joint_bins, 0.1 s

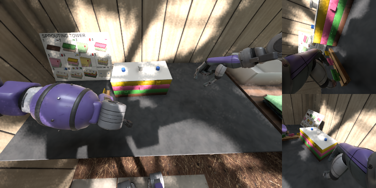R joints 96 99 -71 114 113 -49 -5, 421 -347 187, -7 30 -95, 95 31 3, 22, tips 15 21 124, 15 73 126, 6 44 74, -10 40 66. L joints 112 27 -113 129 32 -112 80, 432 129 75, 13 63 -77, -98 19 0, 35, tips 15 -13 124, 15 -81 125, 7 -44 75, -10 -40 67. Torso joints 406. Base. Camera 169 -16 480, 61 -13 -78, -21 -98 0

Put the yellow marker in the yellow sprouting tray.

128 128 128 128 128 128 128 57 128 128 128 128 128 128 128 128 128 128 128 128 127 129 127 128 127 129 128 94 128 128 128 128 128 128 128 128 128 128 128 128 128 128 128 128
